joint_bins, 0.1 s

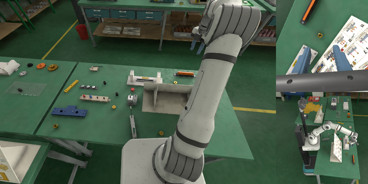R joints 22 37 71 0 73 -141, 648 -236 311, 0 0 -100, -87 -49 0, 43. Torso joints 591. Base. Head -2 53. Camera -2 147 764, 60 -2 -80, -4 -100 0

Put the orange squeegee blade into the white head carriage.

129 138 124 127 123 145 70 128 128 128 128 128 128
